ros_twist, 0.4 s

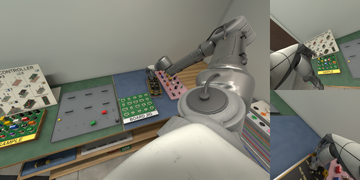R 550 -570 58, 0 2 -100, 99 -13 0, 5, tips 17 35 123, 19 65 123, 7 48 68, -11 46 61. L 579 344 418, 0 0 -100, -100 0 0, 104, tips 9 10 133, 25 -112 135, 6 -113 135, -11 -113 131. Base. Head -39 48. Camera 115 -51 643, 51 -42 -75, -63 -77 0

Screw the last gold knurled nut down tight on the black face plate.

right_twist: {linear: {x: -0.002, y: 0.003, z: -0.001}, angular: {x: 0.00, y: 0.01, z: -2.05}}
right_gripper: {position: 0.000}
right_thumb: {thumb_x: 0.000, thumb_y: 0.000, thumb_z: 0.000}
right_index: {index_x: 0.000, index_y: 0.000, index_z: 0.000}
right_middle: {middle_x: 0.000, middle_y: 0.000, middle_z: 0.000}
right_ring: {ring_x: 0.000, ring_y: 0.000, ring_z: 0.000}
left_twist: {linear: {x: 0.000, y: 0.001, z: 0.000}, angular: {x: 0.00, y: 0.00, z: 0.00}}
left_gripper: {position: 0.104}
left_thumb: {thumb_x: 0.000, thumb_y: 0.000, thumb_z: 0.000}
left_index: {index_x: 0.000, index_y: 0.000, index_z: 0.000}
left_middle: {middle_x: 0.000, middle_y: 0.000, middle_z: 0.000}
left_ring: {ring_x: 0.000, ring_y: 0.000, ring_z: 0.000}
cmd_vel: {linear: {x: 0.000, y: 0.000}, angular: {z: 0.000}}
head: {pan: 0.00, tilt: 0.00}
